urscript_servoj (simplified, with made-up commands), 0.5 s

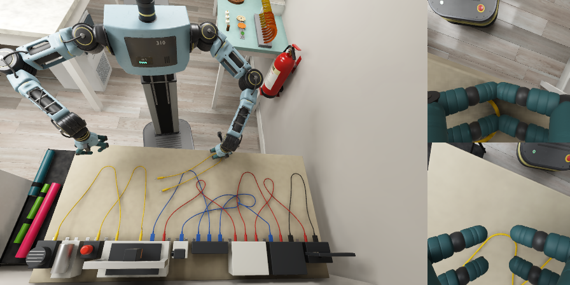R joints 47 77 -65 120 73 -79 -58, 383 -320 100, 0 0 -100, -17 99 0, 20, tips 19 -18 109, 19 18 109, -19 18 109, -19 -18 109. L joints 59 48 -85 81 80 -77 -50, 451 278 0, -19 -3 -98, -13 99 0, 0, tips 19 3 110, 19 -6 111, -19 -5 109, -19 6 109. Torso joints 797. Base. Camera 852 27 984, -42 21 -88, 21 97 13
right: servoj([0.8153, 1.3480, -1.1326, 2.0876, 1.2822, -1.3835, -1.0113])
right: rq_move(210)
right: set_thumb([0.019, -0.018, 0.109])
right: set_index([0.019, 0.018, 0.109])
right: set_middle([-0.019, 0.018, 0.109])
right: set_ring([-0.019, -0.018, 0.109])
left: servoj([1.0366, 0.8446, -1.4875, 1.4102, 1.3968, -1.3510, -0.8696])
left: rq_move(255)
left: set_thumb([0.019, 0.003, 0.110])
left: set_index([0.019, -0.006, 0.111])
left: set_middle([-0.019, -0.005, 0.109])
left: set_ring([-0.019, 0.006, 0.109])
set_torso([0.797])
set_base([0.000, 0.000, 0.0000])

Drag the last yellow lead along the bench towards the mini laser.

right: servoj([0.8382, 1.2171, -1.1676, 2.1230, 1.2125, -1.4466, -0.5120])
right: rq_move(209)
right: set_thumb([0.019, -0.017, 0.109])
right: set_index([0.019, 0.019, 0.109])
right: set_ring([-0.019, -0.018, 0.110])
left: servoj([1.0627, 0.8720, -1.4776, 1.4608, 1.4037, -1.3869, -0.8488])
left: rq_move(247)
left: set_thumb([0.019, 0.014, 0.109])
left: set_index([0.019, -0.014, 0.108])
left: set_middle([-0.019, -0.014, 0.108])
left: set_ring([-0.019, 0.014, 0.108])
set_base([0.000, 0.000, 0.0003])
